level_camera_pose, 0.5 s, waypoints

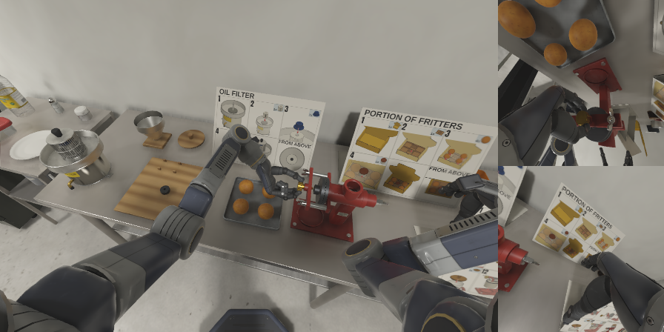R 476 455 245, 0 100 0, 42 0 91, 96, tips 15 -12 123, 21 106 124, 4 106 125, -13 107 122, -28 104 102. L 151 537 374, 97 0 -26, 12 -89 44, 22, tips 15 -28 124, 23 -65 125, 6 -66 125, -10 -40 65, -21 -39 59. Base. Head 0 50. Camera 1526, 0 77 64, 100 0 0
R619614311500600500542500591096t500500500i500500500m500500500r500500500l500500500 L538634343597500474512411544022t500500500i500500500m500500500r500500500l500500500 B500500500 E500500

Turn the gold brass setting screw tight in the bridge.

L538634344597500475493403475006t502476492i499511496m499513495r500500495l500500495
